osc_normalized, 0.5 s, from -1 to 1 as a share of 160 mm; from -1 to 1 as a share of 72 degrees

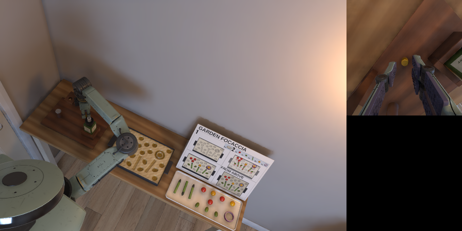R 668 230 59, 0 0 -100, -69 -72 0, 29. Base. Camera 95 -355 1397, 54 11 -84, 49 -85 20

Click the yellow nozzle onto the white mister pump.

[-0.003, -0.003, -0.129, 0.000, 0.000, 0.000, 0.52, 0.000, 0.000, 0.000]
